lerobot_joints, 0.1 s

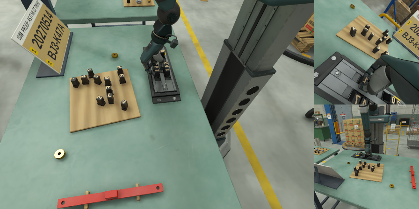R joints 0 71 127 -35 11, 354 22 47, -34 12 -93, 92 -16 -35, 9, tips 15 29 124, 16 61 125, 7 45 62. Torso joints 930. Base. Camera 508 550 555, -18 -57 -80, -97 25 4
{"j1.pos": -0.1, "j2.pos": 71.0, "j3.pos": 127.5, "j4.pos": -35.1, "j5.pos": 11.4, "grip.pos": 9, "thumb_x.pos": 14.7, "thumb_y.pos": 29.1, "thumb_z.pos": 124.0, "index_x.pos": 15.5, "index_y.pos": 61.0, "index_z.pos": 125.2, "middle_x.pos": 6.7, "middle_y.pos": 45.1, "middle_z.pos": 62.2, "t1.pos": 930.2, "forward.pos": 0.0, "left.pos": 0.0, "turn_left.pos": 0.0}

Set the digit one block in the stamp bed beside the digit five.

{"j1.pos": 0.1, "j2.pos": 71.1, "j3.pos": 127.4, "j4.pos": -34.8, "j5.pos": 11.3, "grip.pos": 11, "thumb_x.pos": 14.7, "thumb_y.pos": 27.1, "thumb_z.pos": 124.0, "index_x.pos": 15.5, "index_y.pos": 63.0, "index_z.pos": 125.2, "middle_x.pos": 6.7, "middle_y.pos": 45.1, "middle_z.pos": 62.1, "t1.pos": 930.1, "forward.pos": -0.3, "left.pos": 0.0, "turn_left.pos": 0.0}
